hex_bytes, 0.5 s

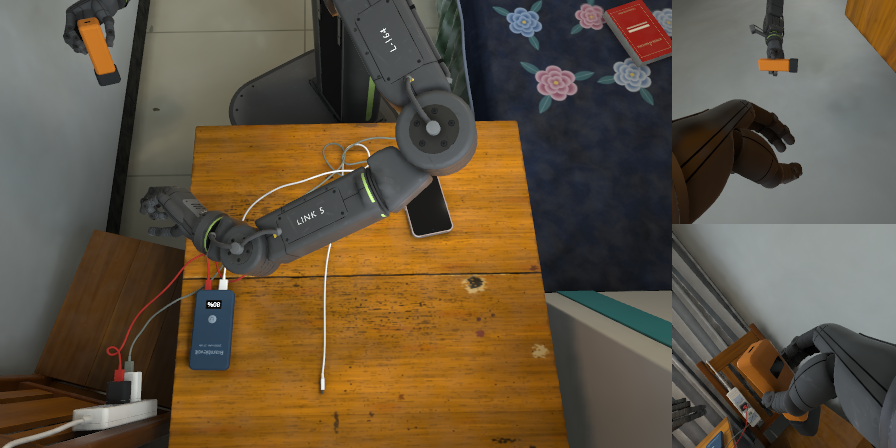R -427 726 596, 37 6 -93, -91 -20 -37, 30, tips 13 17 105, 19 59 105, 6 59 105, -8 36 47, -18 35 43. L -290 739 271, -87 49 -12, 26 24 -93, 21, tips 12 -23 105, 20 -56 105, 5 -56 105, -8 -34 56, -18 -33 51. Base. Camera 1551, 0 94 34, 100 0 0

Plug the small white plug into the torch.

800800800800800800D0B7F37F4801800800800800800800800800800800800800901B826B991A823E06BEA800800800800800800800800800800800800800800800800800800
